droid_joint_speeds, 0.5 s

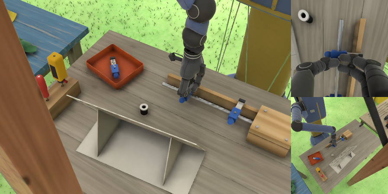R joints 112 16 -122 107 -60 13 -10, 706 6 78, 0 0 -100, -99 -15 0, 0, tips 0 -12 158, 15 9 160, -15 6 159. Torso joints 679. Camera 1431 461 1043, -47 -44 -76, -65 76 -4

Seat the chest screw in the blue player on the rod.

[-0.01, -0.01, 0.00, -0.01, 0.00, 0.00, 0.00, 1.00, 0.000, 0.000, 0.000, 0.000, 0.000, 0.000, 0.000, 0.000, 0.000, 0.000]
